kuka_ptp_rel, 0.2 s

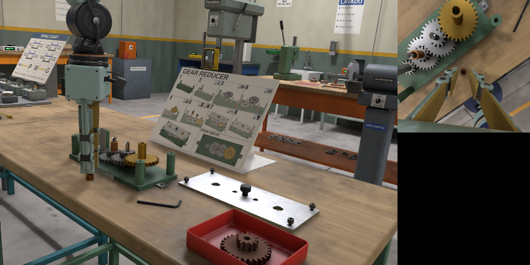R joints 15 25 138 0 16 31, 510 -124 50, 0 0 -100, -72 -70 0, 34. Torso joints 81. Base. Camera 37 -883 356, 74 63 -24, 66 -75 7

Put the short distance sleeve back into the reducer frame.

PTP_REL {A1 -0.09, A2 0.15, A3 -0.03, A4 -0.01, A5 -0.11, A6 0.10}
